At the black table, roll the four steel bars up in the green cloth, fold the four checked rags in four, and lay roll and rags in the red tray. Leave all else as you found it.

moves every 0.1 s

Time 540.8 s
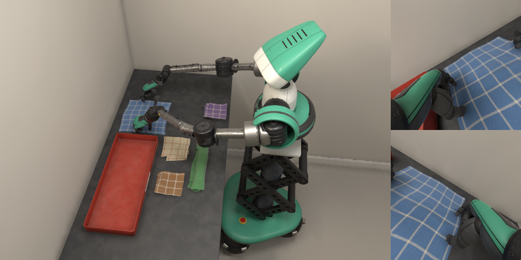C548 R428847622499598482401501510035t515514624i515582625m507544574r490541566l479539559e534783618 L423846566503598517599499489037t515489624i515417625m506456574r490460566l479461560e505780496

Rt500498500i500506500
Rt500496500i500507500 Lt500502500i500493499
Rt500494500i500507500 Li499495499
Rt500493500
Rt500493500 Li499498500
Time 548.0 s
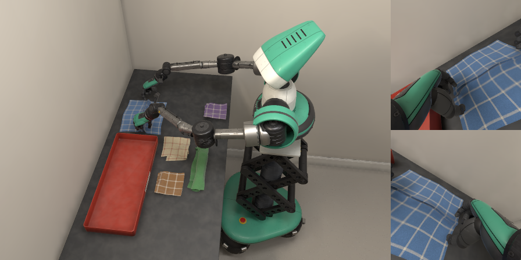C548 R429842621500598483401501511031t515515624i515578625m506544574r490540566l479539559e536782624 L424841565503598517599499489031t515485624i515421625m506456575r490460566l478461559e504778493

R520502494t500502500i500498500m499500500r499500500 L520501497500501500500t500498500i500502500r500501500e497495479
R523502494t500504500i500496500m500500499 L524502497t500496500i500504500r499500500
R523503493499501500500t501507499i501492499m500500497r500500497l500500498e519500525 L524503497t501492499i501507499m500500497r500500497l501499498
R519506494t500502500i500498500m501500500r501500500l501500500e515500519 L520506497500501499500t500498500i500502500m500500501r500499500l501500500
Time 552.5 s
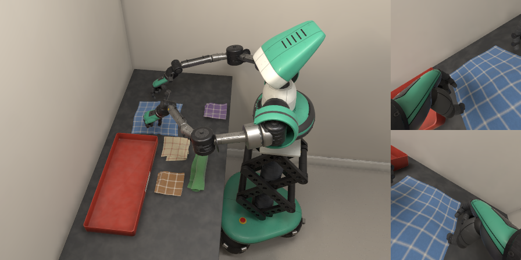C548 R443836618500598483401502512029t515517624i515577625m506543574r490540566l479539560e550781643 L438835564504598517599498488028t515483624i515423625m506456574r490460566l478461560e503773479

hold
hold
R500503500 L500502500
R500505501t500501500 L500505499
R500509501i500499500 L499510499
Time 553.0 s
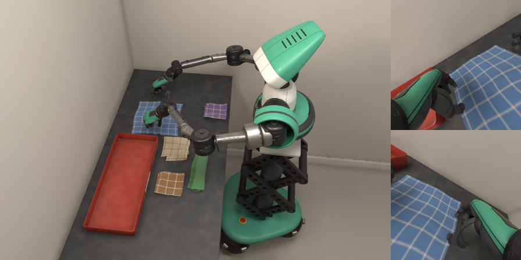C548 R443837618500598483401502512028t515517624i515577625m506543574r490540566l479539560e550781643 L438836564504598517599498488028t515483624i515423625m506456574r490460566l478461560e503773479

R500513501i500500501 L499513498t500499500i500501500
R499516501t500505500i500496500m500500499r500500499 L499516499
R499516501t500500501i500499500m499500500r501500500 L499516499
R500514501t500499500m500500501 L500515499
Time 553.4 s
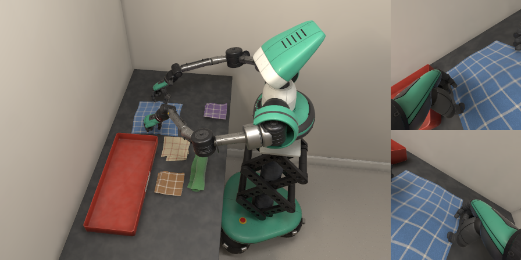C548 R443843618500598483401502512025t515519625i515575625m506543574r490540566l479539559e549784641 L438842563504598517599498488027t515482624i515424625m506456574r490460566l478461560e503776480

R501512501m500500501 L500512499
R500509500r499500500 L500509499
R500507499 L500506500
R500505500 L500505500
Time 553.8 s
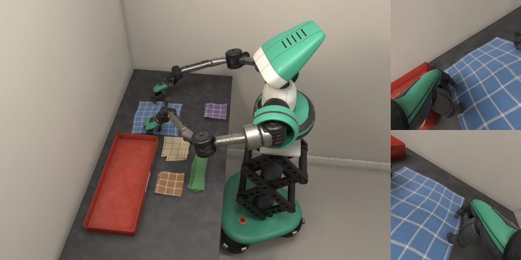C548 R443846619499598483401501512027t515518624i515575625m506543575r490540566l479539559e549785640 L438845563504598517599498488027t515482624i515424625m506456574r490460566l478461560e504778480

L500503500
Ri500501500
R500504500
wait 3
Rt500503500i500499500 Lt500498500i500502500
Rt501508499i501493499m500500498r500500498l500500499 Lt501492499i501508499m500500498r500500498l501500499
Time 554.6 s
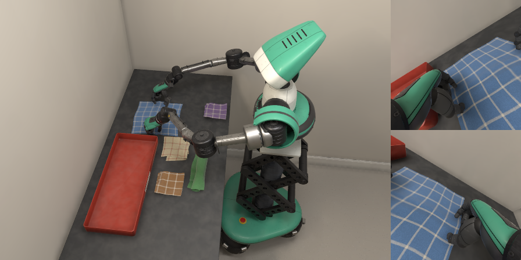C548 R443846619499598483401501512026t515518624i515575625m506543575r490540566l479539559e549786640 L438845563503598517599499488027t515482624i515424625m506456574r490460566l478461560e504778480

Rt501513498i501488498m500500497r500500497l501500497 Lt501486498i502514498m500500497r500500497l501500497
Rt501512498i501488498m500500497 Lt501487498i502514498m500500497r500500497
Rt500509499i500491499m500500497r500500497l501501497 L501502500m500500497r500500497l501500497
Rt500503500i500497500m500500497r500500497 Lt500497500i500502500m500500497r500500497
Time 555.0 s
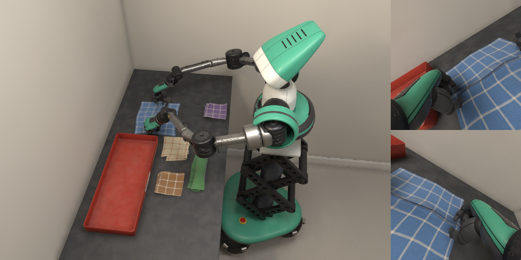C548 R443847619499598483401501512007t516531622i516563623m506543571r490540563l479539556e549786640 L438846563504598517599498488006t516468622i517439623m507456571r490460563l479461556e504779480

Ri500500501l500500498 Lt499500501i499499501l500500498
Rt499497501i499503501m500499500r501500500l501500500 Lt499503501i499497501m500501500r500499500l500499500
Rt499493501i499506501m500500502r500500502l501499502 Lt499507501i499493501m500500502r500500502l500500502
Rt499491502i499509502l501498503 Lt499510501i499491501m500499504
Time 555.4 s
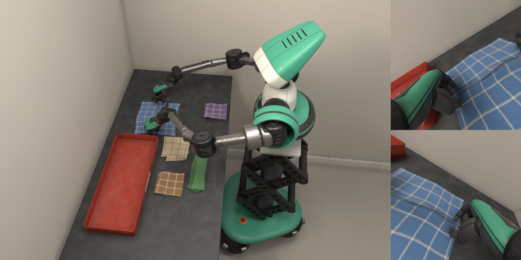C548 R443847619499598483401501512010t516529623i516564624m506543570r490540562l479539556e549786640 L438846563504598517599498488010t515471623i516436624m507457570r490460562l479461556e504779480

Rt499491501i499509502m500500502r500500502l500499503 Li499491501r500500502
Rt499493501i499508502m500500502r500500502 Lt500507501i499492501r500500502l500500502
Rt500495500i499507501m500500502r500500502 Lt500505501i499494501m500500502r500500502
Rt500498500i499507501m500500502l500501501 Lt500504501i499495501r500500502l500500502
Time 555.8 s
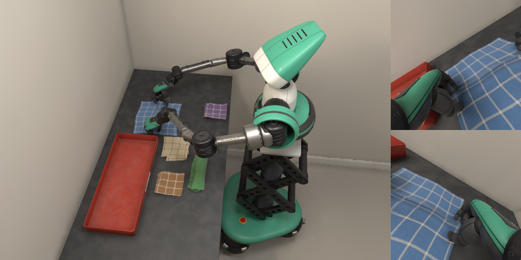C548 R443846619499598483401501512021t515521624i515570625m506543573r490540565l479538559e549786640 L438846563504598517599499488021t515479624i515429625m507456574r490460565l479461558e504778480

Rt500502500i499505501m500501502r500501501 Lt500500501i499499501
Ri499502500 Lt500494499i500502500
Rt500507499i500495499m500501500 Lt501487497i501509498m500501497r500500498l500500498
Rt501510498i501490498m500500497r500500497l500500497 Lt501482496i502515497r500500497l501500497
Rt501513497i502487497 Lt501486497i502514497m500500497r500500497
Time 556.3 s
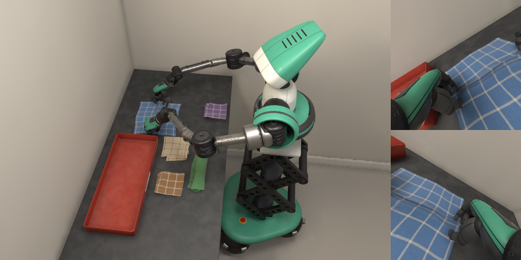C548 R442847619499598483401501512013t515528623i515567624m506544573r490541565l479539558e549786640 L438846563504598517599498488005t516467622i516437624m507457572r490460564l479461557e504779480

Rt501514496i502485496m500500497r500500497l501500497 Lt501490497i501510497m500500497r500500497l501499497
Rm500500497r500500497l501501498 Lt500496499i500504499m500500497r500500497
Rt500505499i500495499m500500497l501501498 Lt499501501i499499501m500500497r500500497l500500498
Rt500502500i500498500m500500497r500500497l500500498 Lt499503502i499498501m500500497r500500497l500500498
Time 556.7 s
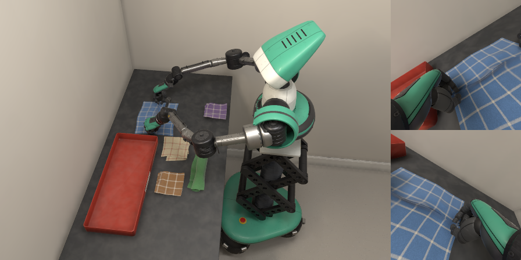C548 R443847619499598483401502512000t516538621i517555622m507544569r491540561l479540555e549786640 L438846563504598517599498488000t516460621i517443623m507456568r490460560l479460554e504779480

Rt500501501i500499501m500500497l500500498 Lt499504502i499497501m500500497r500499498l500499498
Rt500500501i500500501m500500497r499501497l500500498 Li499497502
Rm500500497l500501498 Lt499504502i499497502m500500501r500500501l500500501
Rt500499501i500501501m500501498 Lt499506502i499495502m499500509r500501508l500502507
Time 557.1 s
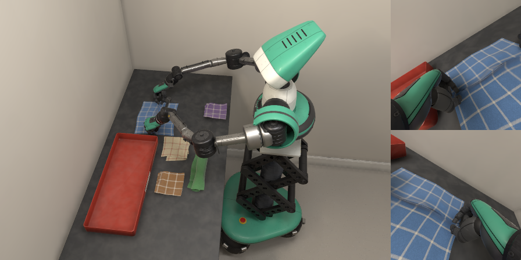C548 R443847619499598483401502512000t516538622i517555623m507544565r490541558l479540552e549786640 L438846563504598517599498488000t515464623i516442624m507457566r490459559l479459553e504778480

Rt499498501i499502501r500502500l500501500 Lt500500501i500498501m499500508
Rt500500501i500500501m500500501r500501501l500500501 Lt501495499i501504499m500500503r499499502l500500502
Rt500503499i500497499m500500501r500501500 Lt501493498i501506498m500500497r500500497l501499497
Rm500500499l500500499 Lt500495499i500504499r500500497l501499497
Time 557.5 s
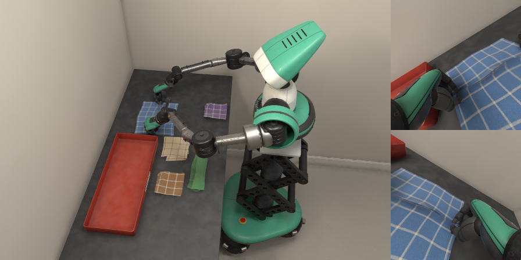C548 R443847619499598483401502512000t516538623i517554623m507544565r490542558l478541553e549786640 L438846563504598517599498488000t516461623i517444624m506457572r490460563l479461557e504779480

Rt500502500i500499500m500500499 Lt500499500i499500500m500500497r500500497l501499498
Rt500500501i500501501m500500501l501500500 Lm500500497r500500497l500500498
Rr500500501l501500501 Li500499500r500499498l500499498
Rt500499501m500500502r500499502l501500502 Lt500501501i500498501m500499499l500500499
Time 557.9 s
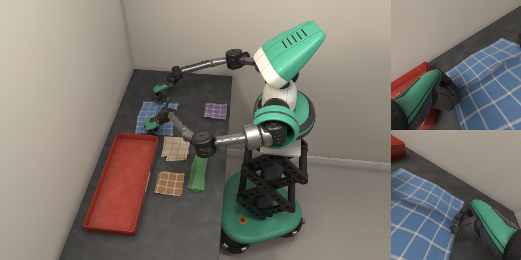C548 R443847619499598483401502512000t516538623i517555624m507544565r490542558l479541552e549786640 L438846563504598517599498488000t516461623i516443624m506457568r490459560l479460554e504779480

Ri499501501m500499503r500499502l500499502 Lt500502501m500500501r500499501l500500501
Ri499502501m500500502 Li499498501
R500501500t499496501i499504501m500500502r500500502l500500502 L499500500t499504501i499497501m500500502r500500502l500500502
R500500500t499494501i499507501m500500502l500500502 L499499500t499507501i499495501m500501504r499499503l500500503
R500499500t499493501i499508501r500500502l501498503 L499498500t499507501i499495501r499499503
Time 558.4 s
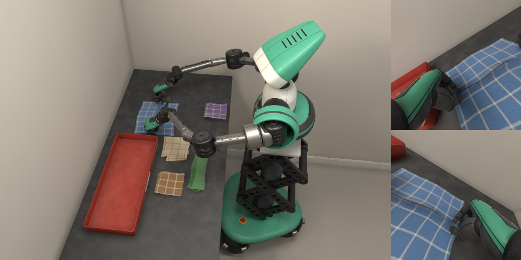C548 R443847619500598483401502512000t515535624i516557625m507544568r490542561l478540555e549786640 L438846563504598517599498488001t515464624i516441625m506457570r490459562l478460556e504778480

R500499500t500493501i499508501m499500502r500500502l501498503 L500498500t500508500i499493500m500500503r500500502
R500498500t500493500i499508501m499500502r500500502l501499503 L500498500i499494500r500500502l500500501
Ri499508501m500500502r500500502 L500498500t500504500i500496500m500499502r500501501
R500498500t500497500i499508500m500500502r500500502 L500498500t500503500i500497500r500501501
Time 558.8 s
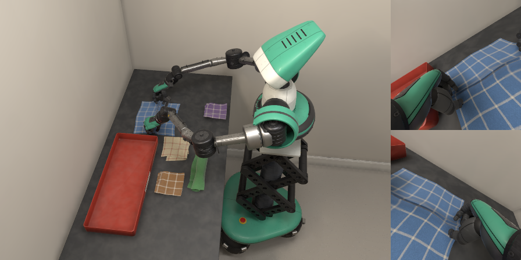C548 R443846619500598483401502512014t515527624i515568626m506544571r490541564l479538559e549785641 L438845563504598517599498488012t515472624i515434625m507456574r490459565l478460558e504778480

Ri500502500m500500502l500501501 L500498500r500501501l501501501
Rt500499500m500500502r500499501
Rt500497500i500501500r500499501 Lt500504500i500497500
R500499500m500500501 Lt500503500
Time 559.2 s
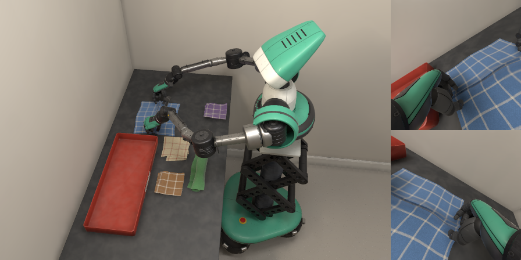C548 R443846619500598483401502512018t515525625i515570626m506544573r490541566l479539560e549785641 L438844563504598517599498488017t515475624i515431625m507456575r490460566l479461559e504778480

Rm500500501 L501499500
hold
R501499500t500497500i500502500 Lt500503500i500497500
L500499500
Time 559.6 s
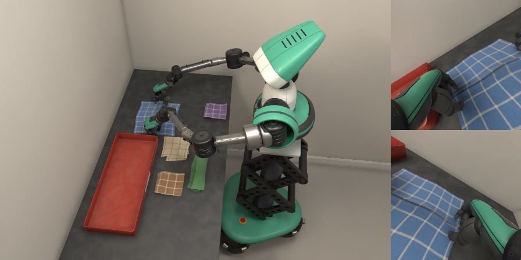C548 R443846619500598483401502512021t515522625i515572626m506544574r490541566l479539560e549785641 L438844563504598517599498488020t515478624i515428625m507456575r490460566l479461559e504778480

R501499500
R500499500
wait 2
Rt500497500i500503500 Lt501503500i500498500
L500499500
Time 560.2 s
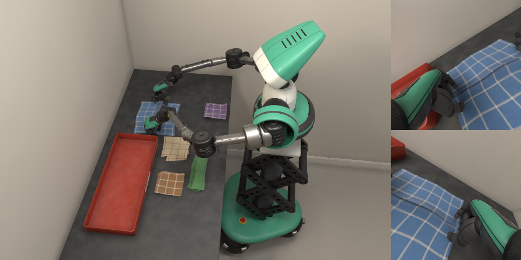C548 R443845619500598483401502512025t515519625i515574626m506544574r490541566l479539560e549785641 L438844563504598517599498488024t515480624i515426625m507456575r490460566l479461559e504778480

R500499499 Lt500502500
hold
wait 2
R501501500 L500501500
R500502500 L500502500e499497501
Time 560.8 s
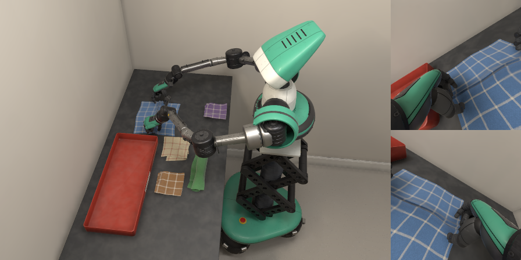C548 R443845619500598483401502512027t514518625i515576626m506544574r490541566l479539560e549785641 L438844563504598517599498488026t515482624i515425625m507456575r490460566l479461559e504778480

R500504501 L500504500
R500505500 L499504500
R500504500 L499504500
R501504500 L499503500
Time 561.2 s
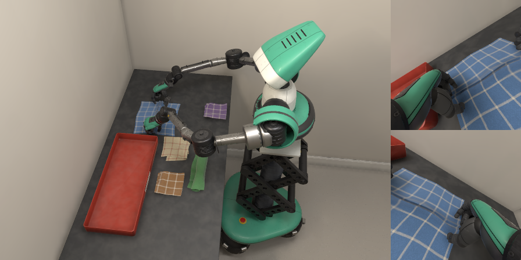C548 R443846619499598483401501512027t514518625i515575626m506544574r490541566l479539560e549786640 L437845563504598517599498488026t515482624i515426625m507456575r490460566l479461559e503778481

hold
R500504500
Li499498500
hold
Li499498501
Rt501502500i500498500 Lt500497500i500501500
Lt501490499i501508499m500500498r500500498l500500499
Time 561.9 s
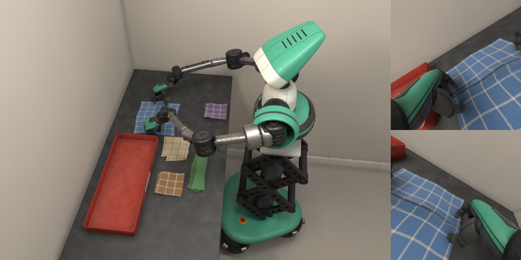C548 R443846619499598483401501512026t515518625i515575626m506544574r490541566l479539560e549786640 L437845563503598517599499488025t515481624i515426625m507456575r490460566l479461559e504778481

Ri500497500 Lt501483497i502515497m500500497r500500497l500500497
R501504500t500501500 Lm500500497r500500497l501500497
Rt500503499i500496499 L500502500t500491498i501509498m500500497r500500497
Rt500511498i501489498m500500498r500500498l500500498 Lt500499500i500501500m500500497r500500497l501499498
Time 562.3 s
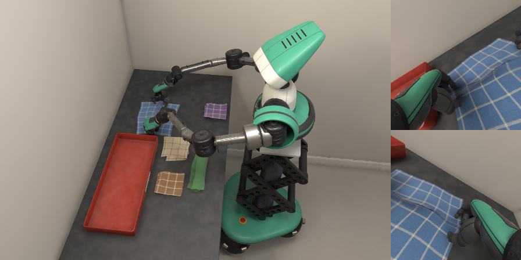C548 R442846619499598483401501512023t515520624i515573625m506544574r490541566l479539560e549786640 L437846563504598517599498488002t516465621i517441622m507456571r490460562l479461556e504778481

Rt501517496i502483496m500500497r500500497 L500500500t499502501i499498501m500500497r500500497l500500498
Rt501516497i502485497m500500497r500500497l501500497 Lt499504502i499496502m500500497r500500497l500500498
Rt501512497i501488497m500500497r500500497 Lt499504502r500500499
Rt500504500i500496500m500500497r500500497l501501498 Lt500506502i499495502m500500502r500500502l500500502
